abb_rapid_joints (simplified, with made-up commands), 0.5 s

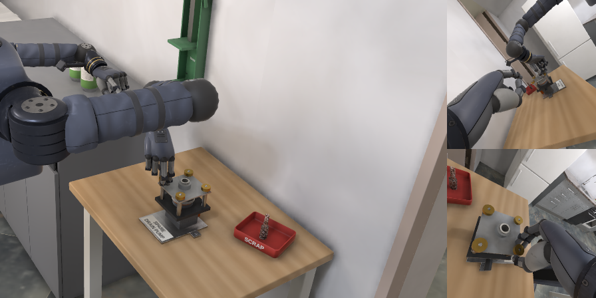R joints 93 10 -114 87 101 -103 -170, 458 -92 134, 0 1 -100, -42 -91 -1, 21, tips 15 28 125, 24 64 125, 6 64 126, -10 40 66, -22 39 60. L joints 40 57 -44 83 142 -72 -88, 501 222 200, 3 -64 -77, -3 77 -64, 0, tips 32 -78 95, 29 -109 121, 6 -40 64, -10 -38 59, -22 -37 55. Torso joints 792. Camera -302 -1082 958, 61 62 -50, 76 -64 12
T_ROB_R: MoveAbsJ [92.9,9.9,-114.0,87.2,100.7,-102.8,-170.2], v10, fine, tool0;
T_ROB_R: g_MoveTo 20.8;
T_ROB_R: Set_thumb [14.8,28.2,124.5];
T_ROB_R: Set_index [24.2,63.9,125.5];
T_ROB_R: Set_middle [6.3,64.0,125.6];
T_ROB_R: Set_ring [-10.0,40.2,66.1];
T_ROB_R: Set_little [-21.5,39.1,59.6];
T_ROB_L: MoveAbsJ [40.0,56.8,-44.0,82.7,141.8,-71.9,-87.9], v10, fine, tool0;
T_ROB_L: g_MoveTo 0.0;
T_ROB_L: Set_thumb [32.4,-78.0,94.7];
T_ROB_L: Set_index [29.1,-109.4,121.0];
T_ROB_L: Set_middle [5.7,-40.4,63.8];
T_ROB_L: Set_ring [-9.6,-37.6,59.2];
T_ROB_L: Set_little [-21.5,-37.5,54.7];
Set_torso [791.9];

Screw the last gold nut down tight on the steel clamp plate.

T_ROB_R: MoveAbsJ [88.1,16.5,-107.8,76.9,118.6,-97.8,-135.4], v100, fine, tool0;
T_ROB_R: g_MoveTo 1.9;
T_ROB_R: Set_thumb [16.9,49.5,117.8];
T_ROB_R: Set_index [22.6,54.4,122.4];
T_ROB_R: Set_middle [5.3,54.1,121.5];
T_ROB_R: Set_ring [-9.9,40.2,61.4];
T_ROB_R: Set_little [-20.3,40.1,55.3];
T_ROB_L: MoveAbsJ [39.9,56.9,-44.0,82.9,141.8,-71.8,-88.0], v10, fine, tool0;
T_ROB_L: Set_thumb [32.6,-78.7,94.0];
T_ROB_L: Set_index [29.0,-109.9,121.9];
T_ROB_L: Set_middle [5.7,-40.4,63.7];
T_ROB_L: Set_ring [-9.6,-37.7,59.0];
T_ROB_L: Set_little [-21.3,-37.5,54.7];
